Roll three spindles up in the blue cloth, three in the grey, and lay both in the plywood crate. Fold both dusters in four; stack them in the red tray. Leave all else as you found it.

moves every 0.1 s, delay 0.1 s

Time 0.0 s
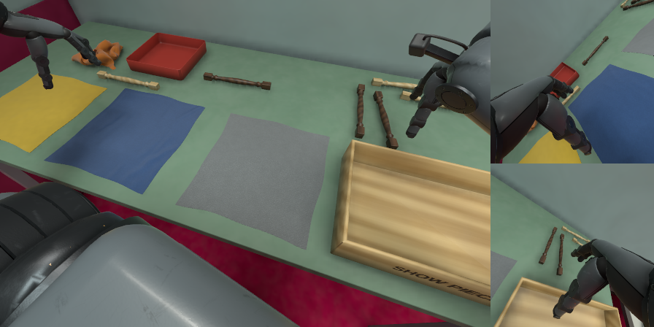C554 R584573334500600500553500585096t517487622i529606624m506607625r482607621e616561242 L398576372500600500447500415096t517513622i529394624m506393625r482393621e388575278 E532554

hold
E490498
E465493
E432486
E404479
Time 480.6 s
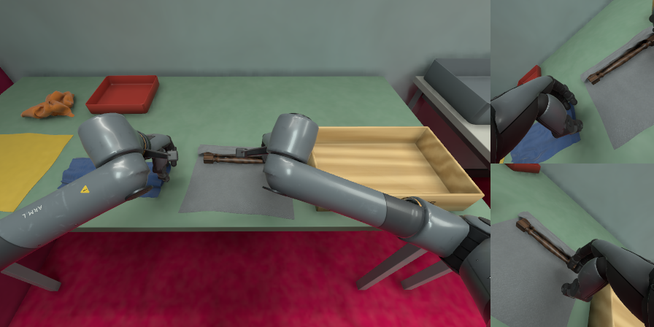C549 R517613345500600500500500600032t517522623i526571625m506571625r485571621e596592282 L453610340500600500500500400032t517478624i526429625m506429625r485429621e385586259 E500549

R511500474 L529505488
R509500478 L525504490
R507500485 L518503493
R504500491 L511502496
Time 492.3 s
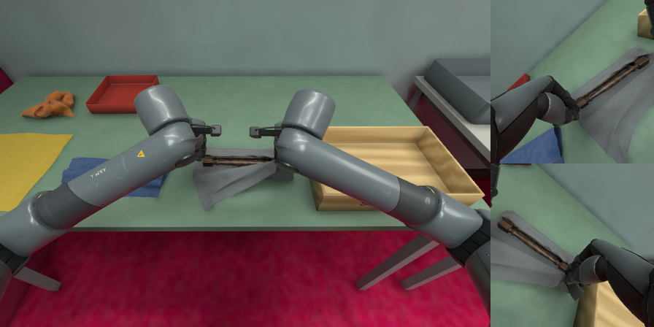C549 R523607351500600493503507600000t516540625i524553626m506552625r487548621e596589284 L470607352500600494497494400000t516459624i524448625m506449624r487449621e399589279 E500549

R501495511 L501495510
R501496509499500500500 L501496509499500500500
R501497506 L500497507t501496499e502494506
R500498504 L500497504
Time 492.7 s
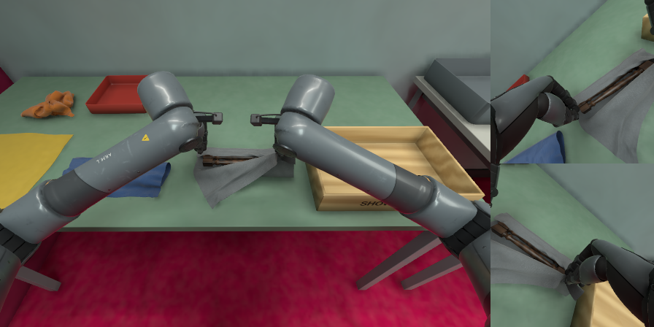C549 R524606355500600491503509600000t516540625i524553626m506552625r487548621e595587287 L471606357500600491497491400000t516458624i524448625m506449624r487449621e402588283 E500549

R500499502
Lt500497499
hold
hold
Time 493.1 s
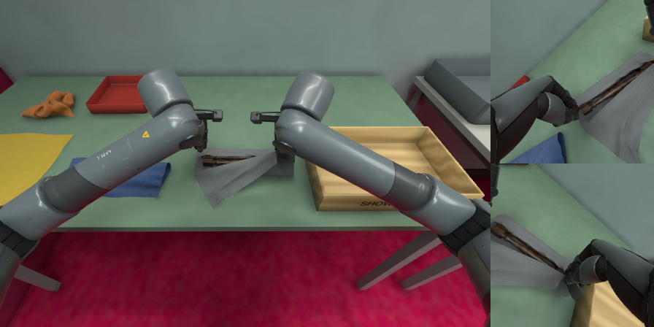C549 R524605356500600491503509600000t516540625i524553626m506552625r487548621e594587287 L471605357500600491496491400000t516458624i524447625m506449624r487449621e402586284 E500549

hold
hold
hold
hold
hold
hold
hold
L500500500
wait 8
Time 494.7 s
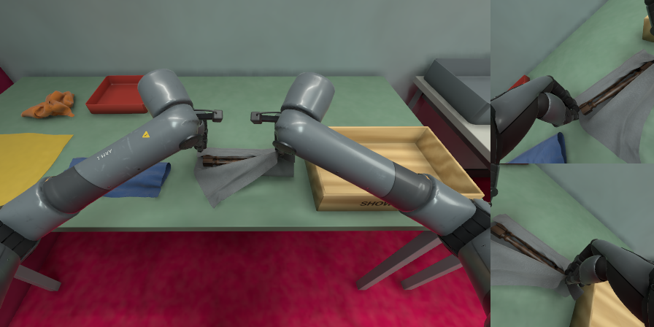C549 R524605356500600491503509600000t516540625i524553626m506552625r487548621e594587287 L470605357500600491496491400000t516458624i524447625m506449624r487449621e402587284 E500549

hold
hold
Lt500498499
hold
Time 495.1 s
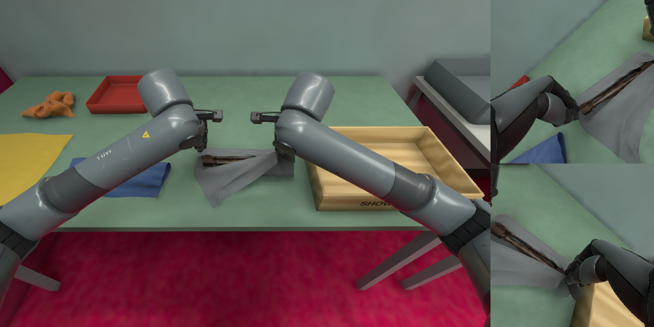C549 R524605356500600491503509600000t516540625i524553626m506552625r487548621e594587287 L471605357500600491496491400000t516458624i524447625m506449624r487449621e402587284 E500549

Lt500497499
L500500500
hold
hold
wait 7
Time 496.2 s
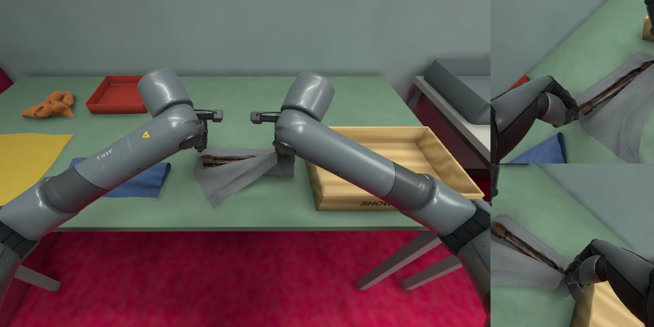C549 R524605356500600491503509600000t516540625i524553626m506552625r487548621e594587287 L471605357500600491496491400000t516458623i524448625m506449624r487449621e402587284 E500549

hold
hold
hold
hold
hold
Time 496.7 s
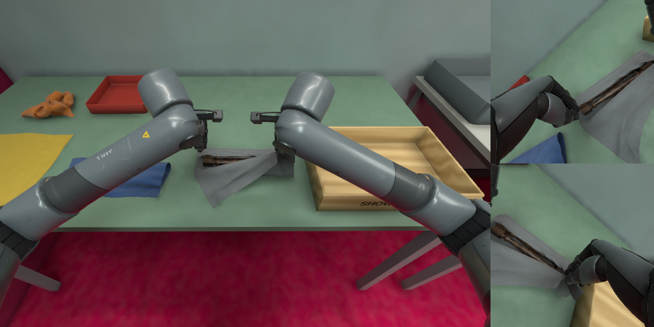C549 R524605356500600491503509600000t516540625i524553626m506552625r487548621e594587287 L471605357500600491496491400000t516458623i524448625m506449624r487449621e402587284 E500549

hold
R500500498 L500500498t501497499
R500501496 L500501496500501500500t500504500i500495501m500494501r499493501
R500503494501500500500 L500503493501502500500t500517501i502483502m500484502r499486501
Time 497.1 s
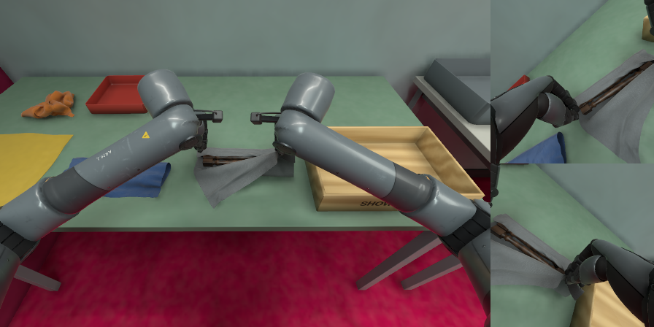C549 R524605355500600491503509600000t516540625i524553626m506552625r487548621e594587287 L471605357500600491496491400000t516458623i524447625m506449624r487449621e402587284 E500549

R499504491 L501503490503503500500t500525500i503473501m500476500r498476500
R498504488502500500500 L501504488504504500500t500522499i502483499m500483499r498482499
R499505487502500500500 L501505486503504500500t500513499i501490498m500488499r499488499
R499505487502500500500 L501506486503504500500m500494500
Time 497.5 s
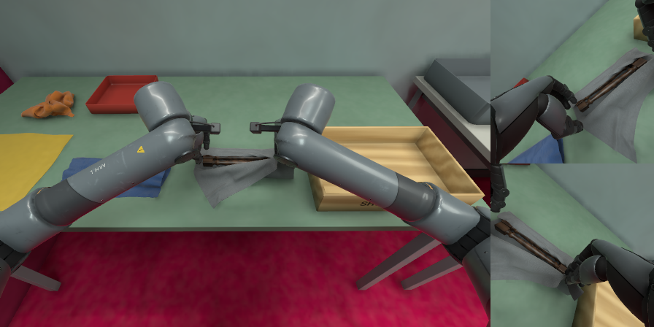C549 R523607351500600494503506600000t516540625i524553626m506552625r487548621e596588285 L471607353499600496491495400040t516482623i526424625m506427625r485425621e399588280 E500549

R499506487502500500500 L503507487503504499500r500497500
R499507489 L504507488502503499500t501500500
R499507491501500500500 L505507489501503500500
R500507493501501500500 L506508491501503500500
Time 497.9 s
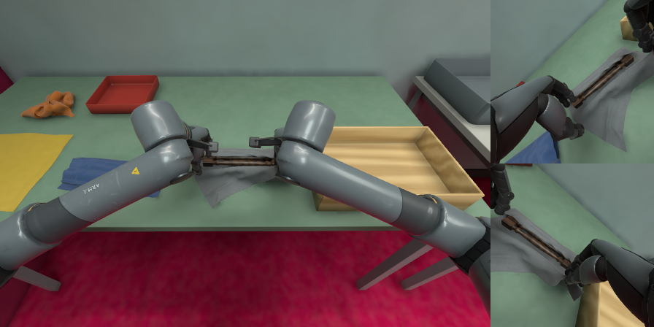C549 R523610346500600496503504600000t516540625i524553626m506552625r487548621e598590282 L472610347500600499486499401047t516485623i526422625m506422625r485422621e396590275 E500549

R500507493501501500500 L507509491500503500500
R499508493501500500500 L508509491500503500500
R499508494501500500500 L508509491500503500500
R500507494501501500500 L507509491500503500500
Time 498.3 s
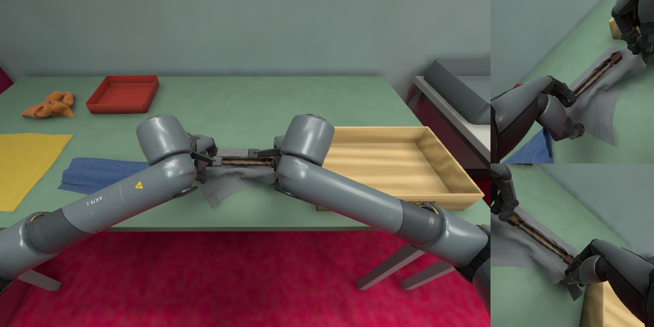C549 R523613343500600498504502600000t516540625i524553626m506552625r487548621e599592279 L475614343500600500481500402046t517485623i526422625m506422625r485422621e396592273 E500549

R500508493 L507510492500503500500
R500508494501500500500 L507510493500503500500
R500507495 L506511494
R500507496 L505511496500501500500
